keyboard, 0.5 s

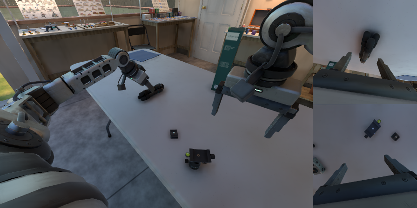R 204 233 238, 7 99 8, -79 0 62, 110. L -49 338 585, 43 81 41, -69 0 72, 76. Base. Camera 408, 0 61 79, 100 0 0

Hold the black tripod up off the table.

L> d19 f44 w23 i2 l2
